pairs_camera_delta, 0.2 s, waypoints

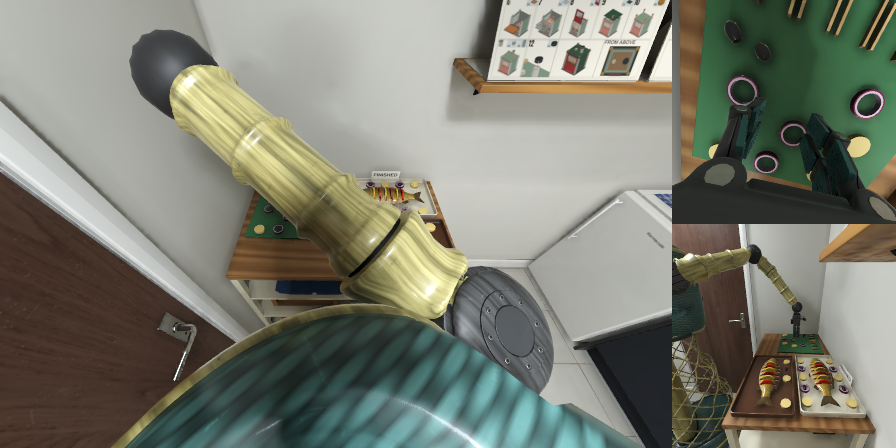R -240 -88 1006, 0 63 77, 100 1 -1, 56. Base. Head -40 51. Camera 789, 0 -64 -77

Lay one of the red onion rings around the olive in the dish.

position x=-45 y=-6 z=+9 rotation rx=+0.3 ry=-0.3 rz=+0.2 | base forward=+0 left=+0 turn_left=+0.0
